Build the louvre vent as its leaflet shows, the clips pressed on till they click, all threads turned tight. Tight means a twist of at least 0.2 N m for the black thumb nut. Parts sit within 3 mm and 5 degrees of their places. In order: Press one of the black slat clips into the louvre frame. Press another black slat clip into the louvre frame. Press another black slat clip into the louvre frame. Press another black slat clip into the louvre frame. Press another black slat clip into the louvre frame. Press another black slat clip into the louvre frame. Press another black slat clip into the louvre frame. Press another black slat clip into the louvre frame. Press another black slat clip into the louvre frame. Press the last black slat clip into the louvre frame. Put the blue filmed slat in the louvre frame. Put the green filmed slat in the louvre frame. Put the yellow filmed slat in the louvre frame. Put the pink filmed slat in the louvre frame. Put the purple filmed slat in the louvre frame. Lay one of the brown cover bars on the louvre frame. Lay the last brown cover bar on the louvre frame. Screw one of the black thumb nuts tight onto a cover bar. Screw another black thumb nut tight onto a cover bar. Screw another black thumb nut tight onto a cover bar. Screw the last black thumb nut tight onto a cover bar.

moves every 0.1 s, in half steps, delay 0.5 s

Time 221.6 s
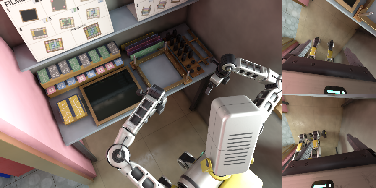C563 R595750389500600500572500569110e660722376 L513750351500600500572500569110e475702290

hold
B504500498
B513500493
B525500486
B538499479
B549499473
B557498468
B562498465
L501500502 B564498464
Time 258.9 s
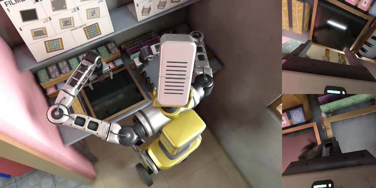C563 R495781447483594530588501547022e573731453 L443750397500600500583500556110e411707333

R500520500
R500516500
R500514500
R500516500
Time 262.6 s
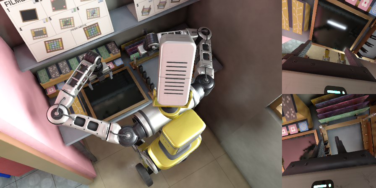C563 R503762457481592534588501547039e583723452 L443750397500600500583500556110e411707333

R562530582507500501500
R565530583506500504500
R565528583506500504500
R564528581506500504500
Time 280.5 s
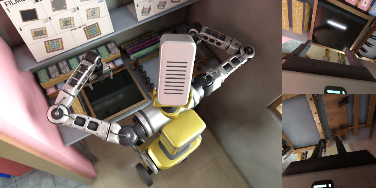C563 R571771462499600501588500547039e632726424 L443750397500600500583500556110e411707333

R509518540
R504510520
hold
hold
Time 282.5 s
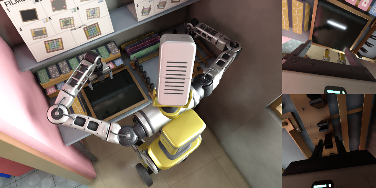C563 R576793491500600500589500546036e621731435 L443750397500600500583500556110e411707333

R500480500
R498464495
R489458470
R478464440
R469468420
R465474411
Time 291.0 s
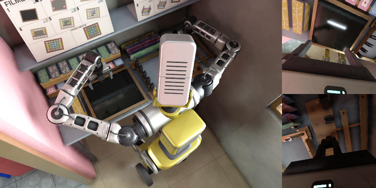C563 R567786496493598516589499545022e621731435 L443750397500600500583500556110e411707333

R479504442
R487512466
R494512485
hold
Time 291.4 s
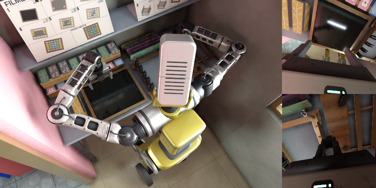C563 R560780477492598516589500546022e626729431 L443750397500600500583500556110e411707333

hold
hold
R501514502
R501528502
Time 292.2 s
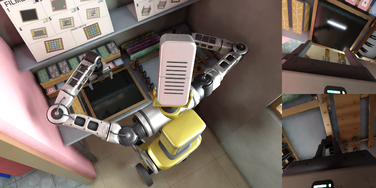C563 R555781464492599515588500547022e627729430 L443750397500600500583500556110e411707333

R500516500
R500516500
R500518500
R498524501
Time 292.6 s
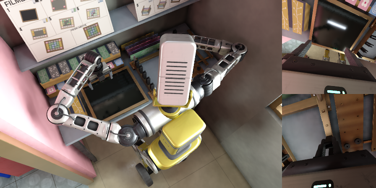C563 R555787464492599515588500547022e627730430 L443750397500600500583500556110e411707333

R499526503
hold
hold
R500510500
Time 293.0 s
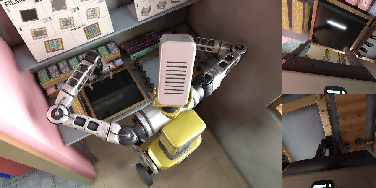C563 R555790464492599515588500547022e627730430 L443750396500600500583500556110e411707333

R500498500500500500500
R500496500
hold
hold
hold
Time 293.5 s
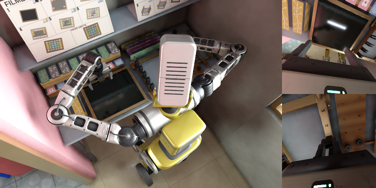C563 R555790464492598515588500547022e626730430 L443750396500600500583500556110e411707333

R500496500500500500517
hold
R500496500
hold
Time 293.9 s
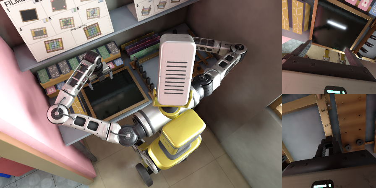C563 R555790464492598515588500547022e627730430 L443750397500600500583500556110e411707333

hold
hold
R499480498
R500454500
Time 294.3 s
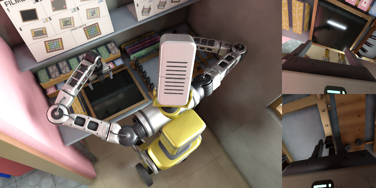C563 R555790464492598515588500547039e627730430 L443750397500600500583500556110e411707333

R502426504
R502414510503500501500
R508440538505500502500
R515480568506500504500
R519520588506500504500
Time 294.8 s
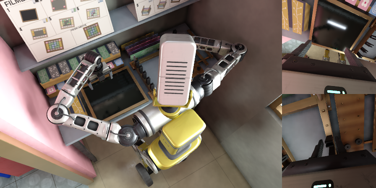C563 R555787464492598515588500547039e627730430 L443750397500600500583500556110e411707333

R520540596509500505500
R523540601511500504500
R523528606511500504500e484502518
R523516606511500506500e477500521
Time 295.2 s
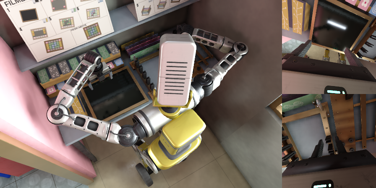C563 R556773468491598517588500547039e627728430 L443750396500600500583500556110e411707333

R522506600511500506500e478506519
R518506575510500502500
R510502552507500501500
R505500526
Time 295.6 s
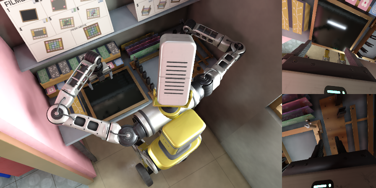C563 R560779487488597522588500547039e625730432 L443750397500600500583500556110e411707333

hold
R501500502
hold
R498504501
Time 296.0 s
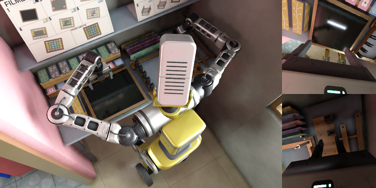C563 R565781507484595529588500547039e620731436 L443750397500600500583500556110e411707333

R495514504501502502500
R495528509
R495540513
R494546516500502500500
R493540514
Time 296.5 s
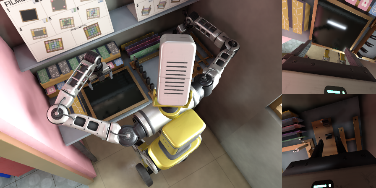C563 R565781511484594530588500547039e618731437 L443750397500600500583500556110e411707333

R496530511501502502500
R497516503
R498506501
hold
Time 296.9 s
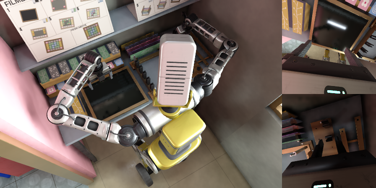C563 R564786513484594531589500546039e617733438 L443750397500600500583500556110e411707333

R500500500500500500462
hold
hold
hold
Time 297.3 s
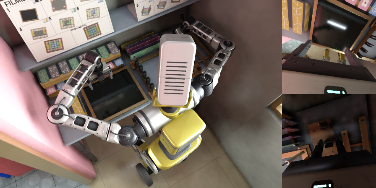C563 R563793515483594531589501545039e615735440 L443750397500600500583500556110e411707333

hold
hold
R500482500
R498464496
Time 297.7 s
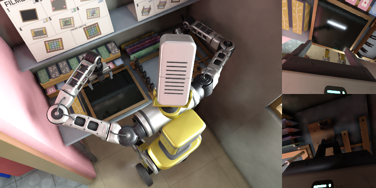C563 R563793515483594531589501545022e615735440 L443750397500600500583500556110e411707333

R488456468
R477462438
R470470417499498498500
R467474410
R466478408
R465480406498498501500
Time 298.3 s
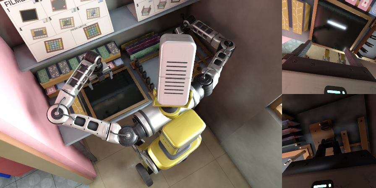C563 R563790514483594531589501545022e615734439 L443750397500600500583500556110e411707333

R467486410
R471492419
R479504442
R486512467
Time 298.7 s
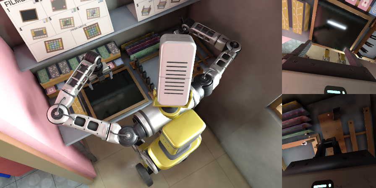C563 R557782499484594531589500546022e621731435 L443750397500600500583500556110e411707333

R494512485
hold
R500500500500498500500
hold
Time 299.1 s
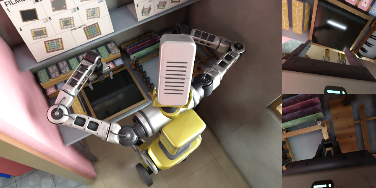C563 R551779480483594531589500546022e625730432 L443750397500600500583500556110e411707333

hold
R501516502
R502530504
R502532504
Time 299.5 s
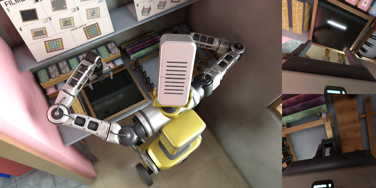C563 R549781475483594530588501547022e625730432 L443750397500600500583500556110e411707333

R500526500
R499520498
R500516500
R500516500
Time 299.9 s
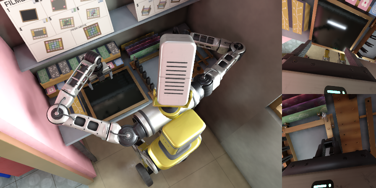C563 R549781475483594530588501547022e625730432 L443750397500600500583500556110e411707333

R500516500
R499518503
R499524503
R500524504
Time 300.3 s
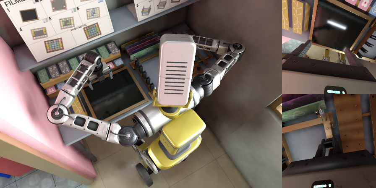C563 R549788476483594530588501547022e625731432 L443750397500600500583500556110e411707333

R500524504
hold
hold
R499510503500500500500
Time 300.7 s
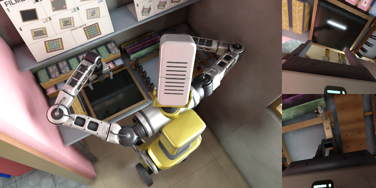C563 R549790476483594531588501547022e624732432 L443750396500600500583500556110e411707333

R500498500
R500496500
hold
hold
hold
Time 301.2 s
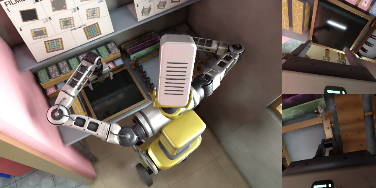C563 R549790476483594531588500547022e624732432 L443750396500600500583500556110e411707333

R500494500500500500517
hold
R500496500
hold
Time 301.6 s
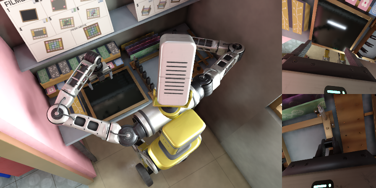C563 R549790476483594531588500547022e625732432 L443750397500600500583500556110e411707333

hold
hold
R499480498
R500456500
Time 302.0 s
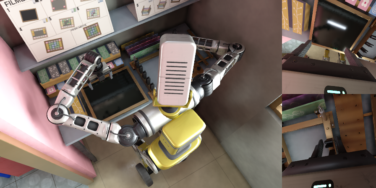C563 R549789476483593531588500547039e625731432 L443750397500600500583500556110e411707333

R502428504
R502416510
R509438535503500503500
R515476563508500503500
R521516583509500505500
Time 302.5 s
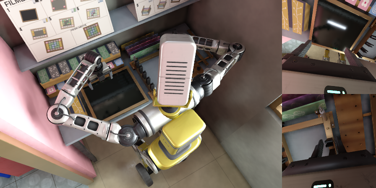C563 R549787476483593531588501548039e625731432 L443750397500600500583500556110e411707333

R522540591509500505500
R526542598511502504500e490504511
R525530602513500505500
R525514602513500505500
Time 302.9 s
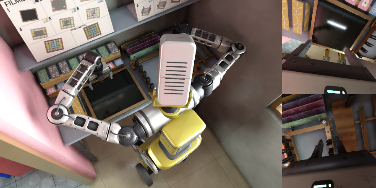C563 R550773481482593533588501547039e625729432 L443750396500600500583500556110e411707333

R524510594511500506500
R520504574509502505500
R513500549507502501500
R504498524504500500500
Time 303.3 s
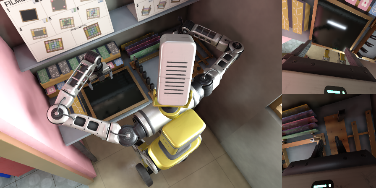C563 R554779498479590538588501547039e623730433 L443750397500600500583500556110e411707333

hold
R501500502
hold
R501504502
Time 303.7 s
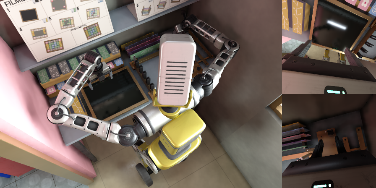C563 R559781517476586544588501547039e618732437 L443750397500600500583500556110e411707333

R496516506
R491530515
R489540520
R489544525
R490540522501500502500
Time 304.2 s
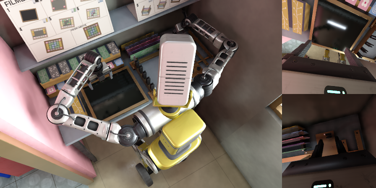C563 R560781520476585546588500547039e617732438 L443750397500600500583500556110e411707333

R491532515
R495516509
R497504503
hold
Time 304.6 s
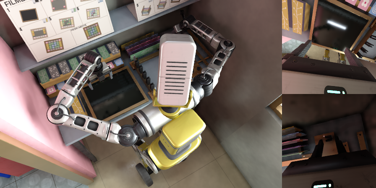C563 R558787524476586546588500547039e614734440 L443750397500600500583500556110e411707333

R502500499500502500462
R502500499
R500500500500500500500
hold
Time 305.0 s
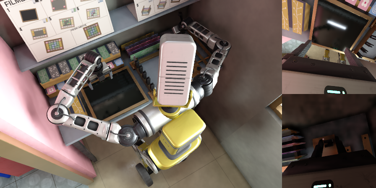C563 R557793527475585546588500547039e610737442 L443750397500600500583500556110e411707333

hold
hold
R500482500
R498464495
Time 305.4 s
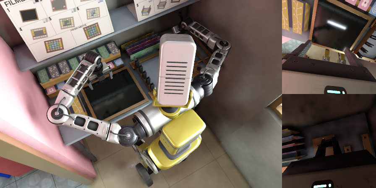C563 R557793527476585546589500546022e610737442 L443750397500600500583500556110e411707333

R488456468
R479462437
R472470416
R469474409
R465478406498498501500
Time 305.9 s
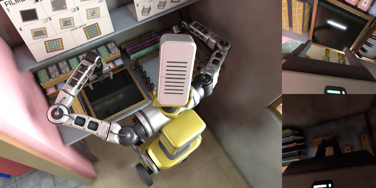C563 R557791527475585546589500546021e610737442 L443750397500600500583500556110e411707333

R465480406
R467486410
R471492419
R480504443
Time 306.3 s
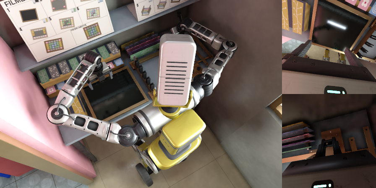C563 R552783513475585547589500546022e617733438 L443750397500600500583500556110e411707333

R487514466499498498500
R494512485
hold
hold
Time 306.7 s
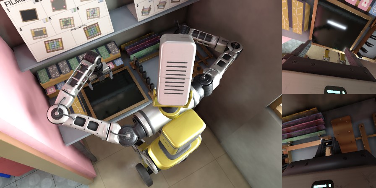C563 R546779496475585546588501547022e622731434 L443750397500600500583500556110e411707333

hold
R500516500501502502500
R501530502
R503534501
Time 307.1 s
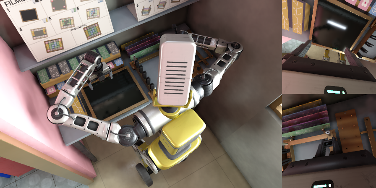C563 R543781487475585546588500548022e623732434 L443750397500600500583500556110e411707333

R502526499
R500520500
R500516500
R500516500
R500516500
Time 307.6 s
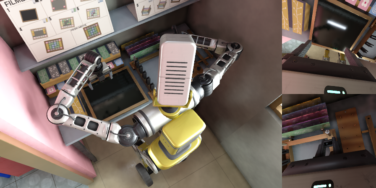C563 R543784487475585546588500547022e623732434 L443750397500600500583500556110e411707333

R499518503
R497522503
R497524503
hold
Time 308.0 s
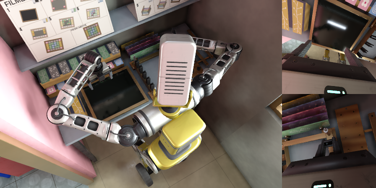C563 R543789487475585546588501547022e622733434 L443750397500600500583500556110e411707333

hold
R499508503
R500498500500500500500
R500496500
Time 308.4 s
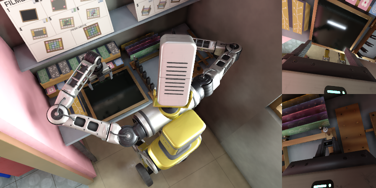C563 R543790487475585547588500547022e622734434 L443750396500600500583500556110e411707333

hold
hold
hold
R500496500500500500517
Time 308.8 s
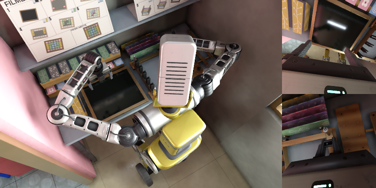C563 R543790487475585547588500547021e622734434 L443751396500600500583500556110e411707333

hold
hold
hold
hold
R500500500
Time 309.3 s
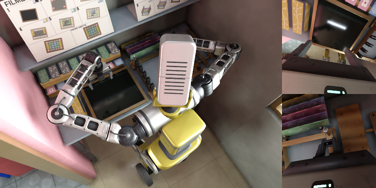C563 R543790487475585547588500547021e622734434 L443750397500600500583500556110e411707333

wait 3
R500480500
R500456500
R500428500
R494416501498506501479
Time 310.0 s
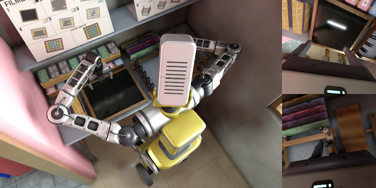C563 R543789487475585547588500547038e622733434 L443750397500600500583500556110e411707333

R463442510487526510500e460496533
R430484520474550520500e424508555
R411520526467564523500e398520562
R405534527466570522500e392522556
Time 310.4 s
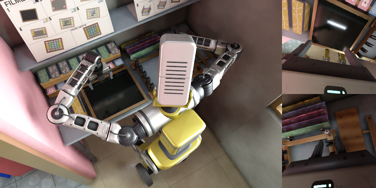C563 R543785487475585547588500547038e623733434 L443750397500600500583500556110e411707333

R404542525469572518500e383522547
R404540525470574517500e382524534
R404538525470576517500e375520524
R405532527472576515500e366520513
